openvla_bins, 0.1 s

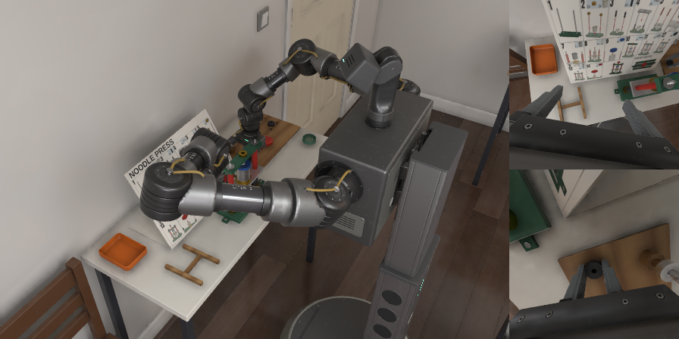R -15 -42 2023, 0 75 66, -79 -40 46, 29. L -172 69 1550, -27 40 87, 82 -39 43, 110. Base. Camera 1322, -1 -75 -66

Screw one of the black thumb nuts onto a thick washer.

128 121 122 128 128 128 42 128 128 128 128 128 128 254 128 128 128
